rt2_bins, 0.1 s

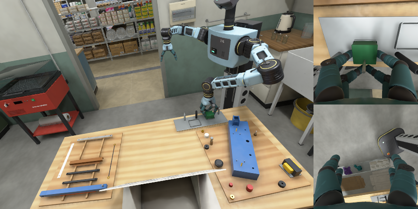R 361 -341 239, 0 0 -100, -87 50 0, 112, tips 19 -66 131, 19 66 131, -19 66 131, -19 -66 131. L 373 238 37, -2 2 -100, 96 -29 -2, 43, tips 19 28 130, 19 -32 131, -19 -6 125, -19 5 125. Base. Camera 925 904 770, -23 -77 -60, -91 39 -14

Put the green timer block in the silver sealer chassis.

0 128 128 128 128 128 128 0 128 128 128 128 128 128 128 128 128 128 128 128 128 128 128 128 128 128 185 128 134 129 128 119 130 128 125 129 128 131 129 128 128 128
